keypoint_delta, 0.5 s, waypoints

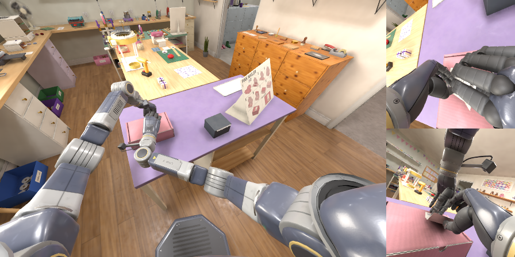R -223 499 484, -12 59 80, 8 -79 60, 37, tips 13 17 124, 21 68 126, 4 69 125, -13 68 122, -28 70 109. L -248 533 530, -11 98 -19, -54 -22 -81, 11, tips 15 -35 124, 21 -62 126, 4 -60 125, -12 -60 122, -28 -62 109. Base. Head -10 49. Camera 1428, 0 76 65, 100 0 0

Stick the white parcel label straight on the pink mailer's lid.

R500501501500496502499503497t502504501i500501500m500501500r500501500l500502500 L500506500496498493501501501t500500500i501495501m500500500l500500500 B500500500 E501500
